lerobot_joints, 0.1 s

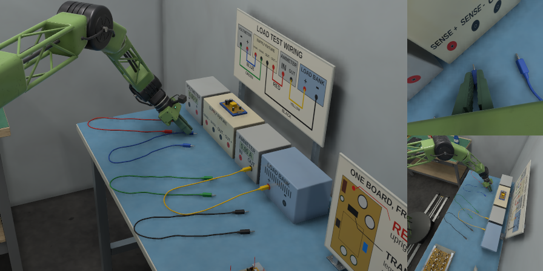R joints -7 83 57 117 -47 121, 1140 -24 7, 27 -62 -74, -92 -40 0, 10. Torso joints 883. Base. Camera -373 -924 1015, 75 42 -50, 50 -87 2
{"j1.pos": -7.1, "j2.pos": 82.5, "j3.pos": 57.3, "j4.pos": 117.0, "j5.pos": -46.5, "j6.pos": 121.3, "grip.pos": 9, "t1.pos": 883.4, "forward.pos": 0.0, "left.pos": 0.0, "turn_left.pos": 0.0}

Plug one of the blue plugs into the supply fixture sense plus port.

{"j1.pos": -7.1, "j2.pos": 81.1, "j3.pos": 58.7, "j4.pos": 117.0, "j5.pos": -46.5, "j6.pos": 121.5, "grip.pos": 0, "t1.pos": 883.4, "forward.pos": 0.0, "left.pos": 0.0, "turn_left.pos": 0.0}
